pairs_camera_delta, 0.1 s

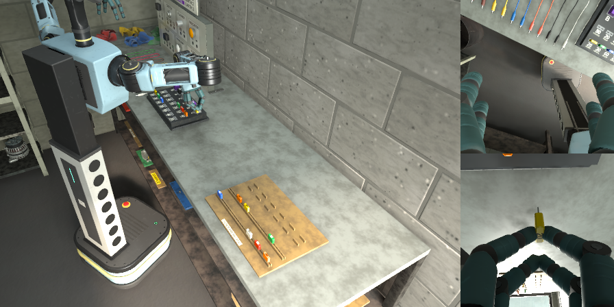R -151 -208 1629, 25 93 26, 87 -34 37, 1, tips 18 -6 129, 19 11 130, -19 6 130, -19 -3 130. L -577 -676 1736, -1 78 63, 82 37 -44, 112, tips 19 66 131, 19 -66 131, -19 -66 131, -19 66 131. Base. Camera 1828, 1 -78 -63

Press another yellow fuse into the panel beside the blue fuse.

R: position x=-54 y=-31 z=+38 rotation rx=+0.5 ry=-0.2 rz=+0.3 grip=-1 thumb thumb_x=+0 thumb_y=+27 thumb_z=-18 index index_x=+0 index_y=-43 index_z=-36 middle middle_x=+0 middle_y=-41 middle_z=-38 ring ring_x=+0 ring_y=+40 ring_z=-40 | L: position x=+0 y=+0 z=+0 | base forward=+0 left=+0 turn_left=+0.0
